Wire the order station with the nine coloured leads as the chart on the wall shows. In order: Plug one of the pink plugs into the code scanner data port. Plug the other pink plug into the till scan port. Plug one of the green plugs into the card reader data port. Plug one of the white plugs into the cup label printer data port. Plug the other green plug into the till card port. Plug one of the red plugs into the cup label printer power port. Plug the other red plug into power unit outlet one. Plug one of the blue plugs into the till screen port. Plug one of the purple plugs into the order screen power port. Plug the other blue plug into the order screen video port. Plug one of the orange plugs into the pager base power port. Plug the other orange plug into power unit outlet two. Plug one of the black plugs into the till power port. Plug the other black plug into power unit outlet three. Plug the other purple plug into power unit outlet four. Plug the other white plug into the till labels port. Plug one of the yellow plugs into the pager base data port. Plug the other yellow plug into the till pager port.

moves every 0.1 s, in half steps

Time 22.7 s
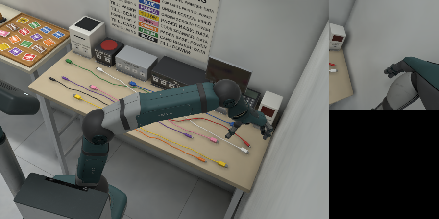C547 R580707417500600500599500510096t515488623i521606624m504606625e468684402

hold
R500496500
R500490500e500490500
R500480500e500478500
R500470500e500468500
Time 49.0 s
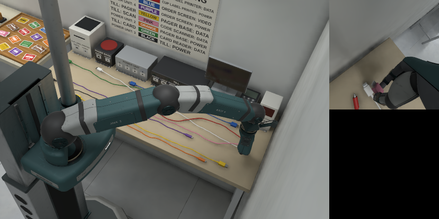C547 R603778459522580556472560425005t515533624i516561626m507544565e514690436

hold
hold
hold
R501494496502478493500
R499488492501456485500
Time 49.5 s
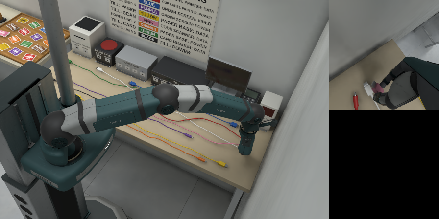C547 R603778459518579559482561423005t515533624i516561626m507544565e514689436

R498490488500448483500t501506498i501493498
R497498486498446482500
R499504485495444481500t501507498i501492498
R499504485494446479500t501508498i501491497m500500499
R496504484493446479500t501510498i501490497m500500498
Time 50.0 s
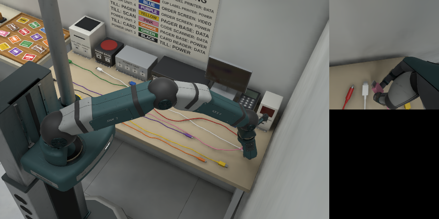C547 R602778456503579561528558424005t516533624i516561626m507544565e512679432

R497504486491446480500t501511497i501489496
R496506489489448481500t501512496i501488496
R497506491486448479500m500501499
R495506493484448480500
R494506496482448481500
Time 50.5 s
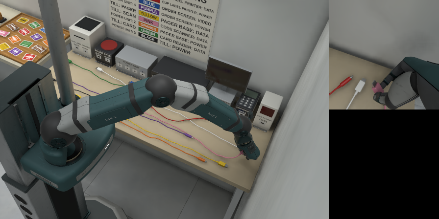C547 R601780452489587547575539446004t516534624i515560625m507545563e510675430

R496506499482448479500
R495508504480450480500t501510497i502489497
R493510509480450480500t500512496i502488496
R491512516478450480500t500510497i502490497
R491514522478450480500t500506498i501493498
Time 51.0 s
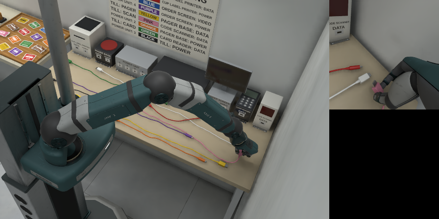C547 R599782453489596526596517479004t516534624i516561626m507545563e509672431

R491514529478452480500t500505499i501494499m500499501
R491516533475452479500m500499502
R489516534478454480500i501494498
R491510522485472488500m500500502
R496504508
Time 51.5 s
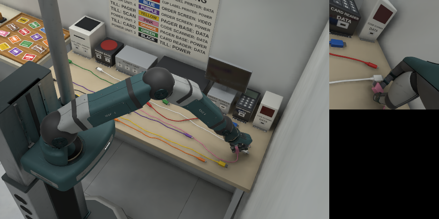C547 R597786460499600503599500517005t516533624i516561626m507544565e508673436

hold
hold
hold
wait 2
R500510500
R500520500t499504499i500495499m500500501
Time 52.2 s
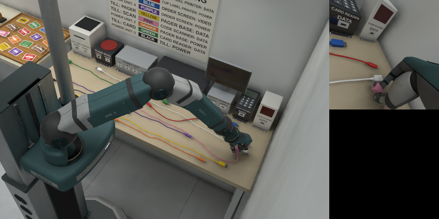C547 R597787460499600504599500517005t516533624i516561626m507545565e508673436

R500522500
R500516500m499499502
R500512500
R498510501
R498508501
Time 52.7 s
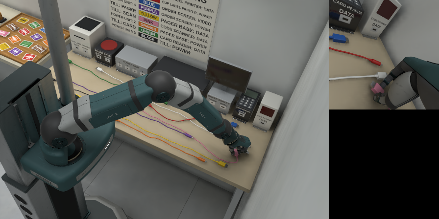C547 R597791460499600504599500517005t515533624i515561626m506544567e509676436

hold
hold
hold
R499500498513516500500
R500500494524534502500
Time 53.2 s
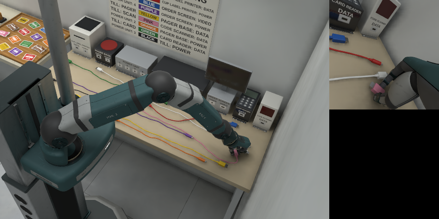C547 R597792460500600507599500512005t515533624i515561626m506543567e510676436

R500500494530540502500
R498502494532540499500
R495502493532538495500
R495502493533538492500
R495502493533536492500
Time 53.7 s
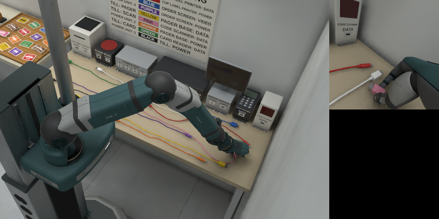C547 R597792460508594532598499479005t515533624i515561626m506543567e509675434

R496504495535534490500
R499504496535532485500
R499506496536530483500
R499508498537526480500
R500508500538524476500
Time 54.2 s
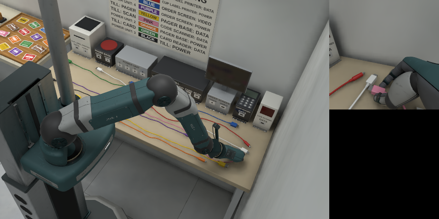C547 R597792459535574557586500448005t514533624i515561626m506543567e511679434

R503508501539520473500
R503508501539518471500
R503510501539514471500
R503510501536512470500
R503506501523506481500
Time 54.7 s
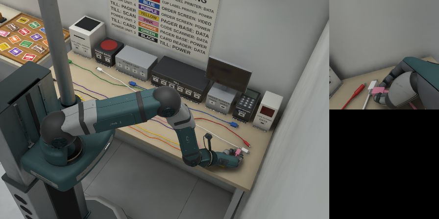C547 R599793460557543570577500436005t515533624i515561626m506543567e515693435

R501502502510502492500
R500500500501500497500
hold
hold
hold
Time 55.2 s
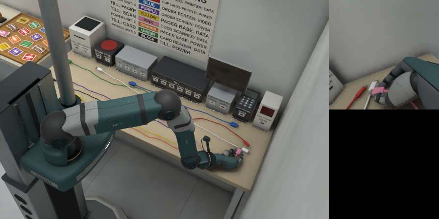C547 R599793460561534571576500435005t515533624i515561626m506543567e515695435

Rt501506498
R500496500i501494498
R500490500m500501499
R500482500
R500478500
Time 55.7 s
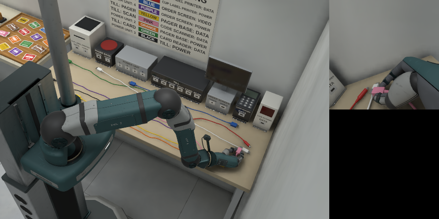C547 R599791460561534571576500435005t515533624i516561626m506544567e515693435

R500474500
R500474500
R500482500
hold
hold
hold
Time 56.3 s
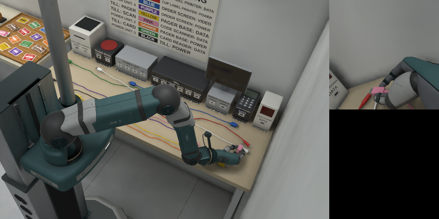C547 R599786460561534571576500435005t515533624i516561626m506544567e514689435

R509488507498498501500
R521478518495496504500
R539476533491494505500
R557482547488492509500
R572486557484490510500t501507498
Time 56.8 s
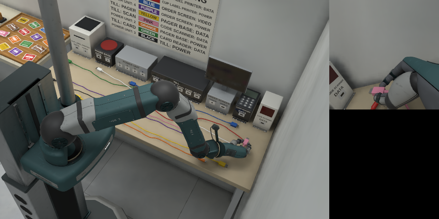C547 R607782467556541572579499438005t515533624i516561626m506544567e513687437

R576488564484488510500t501508498i501493498m500500499
R567498563486490509500t501509498i501491498m500500498
R555512557491490505500t501510497i501490497m500500497
R542518546494492502500t502511497i502489497
R529518534496494501500t502512496i502488496
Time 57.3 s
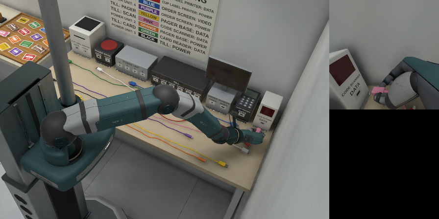C547 R624784483547552572584498446004t515533624i515560626m506545564e514697443

R515510518
Rm500501499
R501500497500500500500t501508498i501492498
Rt500505499i500495499
R500500500m500499502
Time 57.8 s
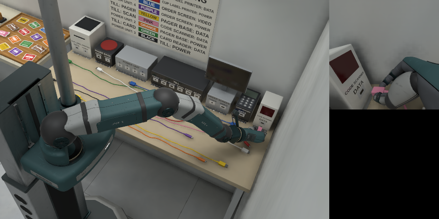C547 R626785486546553572585498447005t515533624i515561626m506545563e514701443

R504500505498498501500i501494498
R509500512496498501500
R510502516494496502500
R509504514494496502500
R509502514
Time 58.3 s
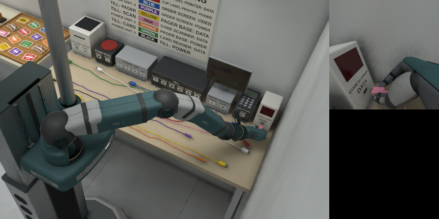C547 R627786488543555571586498449005t515533624i516561626m506544565e514704444

R509498514
R506500511
R503500509500500500500
R505500507
R505498507500500500500
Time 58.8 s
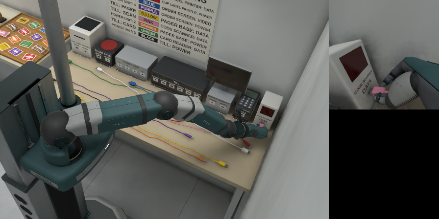C547 R629786491542556571587498450005t515533624i516560626m506544565e514707445

Rt502508498m500500501
R501500504t502509498i501493498m500501500
Rt503510497i501491497m500500499
Rt503511497i502490497
R501500504500500500500t503515495i502485495m500500499
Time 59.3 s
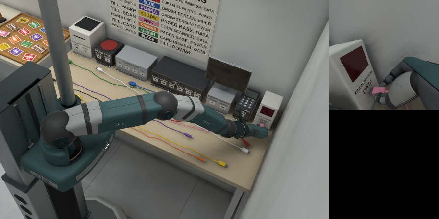C547 R629786491542556571587498450004t514534624i515561625m506544564e514707445

R499500503504502505500t505526489i505475489
R499500504508504510500t506535482i507466482
R500500506507504508500
R502498510t506534483i507465482m500500499
R502498512500498500500
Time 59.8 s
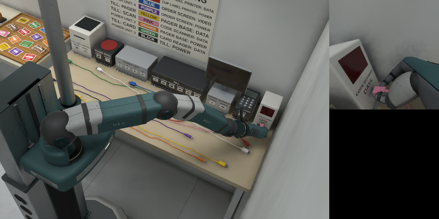C547 R629786492541555573585505448002t514536623i515561625m506545564e514707446

R503500514
R504500516
R502500518
R503500520500498500500
R502502523
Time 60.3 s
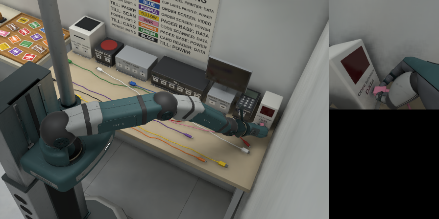C547 R630786493540555573586505449001t512537623i515561626m506545563e514708446

R502502523
hold
Rt507532484i508463480
hold
R501502502500500500500
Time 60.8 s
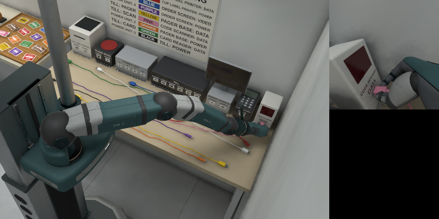C547 R630785494540555573586505449002t512537623i515561626m506545563e514708446

hold
R500502506
R500502506
R500500500500500500500 B500500500
hold
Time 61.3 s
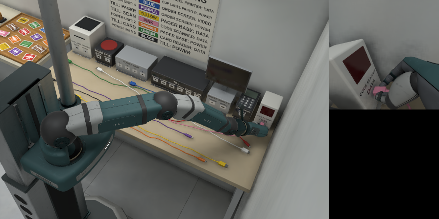C547 R630785494540555573586505449002t513536623i515561626m506545563e514707446

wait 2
Rt506531485i507466482
R501500502t502516495i503482494
Rt500499500i500501500
R499500503t500498500i500502500
Rt500497500i499505500
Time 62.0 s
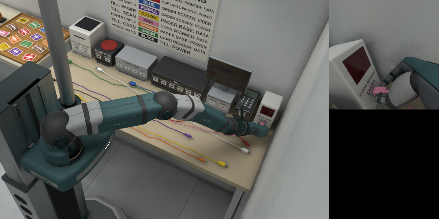C547 R630785493540555573586505449004t513534624i515562626m506545563e514707446

Rt501492500i500506499m500499503
Rt502491500i500506499m500500504
Rt502494501i500502500m500497506
Rm500500506
hold
